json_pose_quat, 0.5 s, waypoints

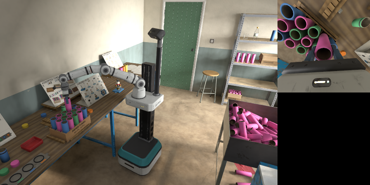R 655 -412 263, 0 0 -100, -60 -80 0, 53. Base. Camera 1540 912 1057, -77 -47 -43, -53 85 1
{"arm": {"position": [0.655, -0.412, 0.263], "rotation": [0.001, -0.949, 0.316, 0.001], "gripper": 0.053}, "base": [0.000, 0.000, 0.000]}

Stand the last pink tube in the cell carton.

{"arm": {"position": [0.654, -0.411, 0.222], "rotation": [0.000, -0.949, 0.316, 0.000], "gripper": 0.051}}
